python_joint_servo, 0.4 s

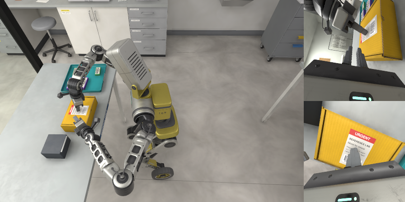R joints 118 23 -101 96 -74 79 48, 457 -34 90, 21 9 -97, 40 -92 0, 0. L joints 119 67 -118 132 37 -6 -24, 438 78 141, 55 -81 -19, -17 11 -98, 14. Torso joints 269. Base. Camera 63 729 1049, -7 -62 -78, -99 13 -2
right.servo_j([2.067, 0.394, -1.764, 1.675, -1.288, 1.375, 0.833])
right.gripper.move(0.000)
left.servo_j([2.069, 1.170, -2.053, 2.299, 0.646, -0.108, -0.419])
left.gripper.move(0.014)
torso.move(0.269)
base.move(0.000, 0.000, 0.000)

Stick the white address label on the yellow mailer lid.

right.servo_j([2.089, 0.393, -1.747, 1.689, -1.263, 1.399, 0.850])
left.servo_j([2.093, 1.168, -2.074, 2.298, 0.657, -0.103, -0.421])
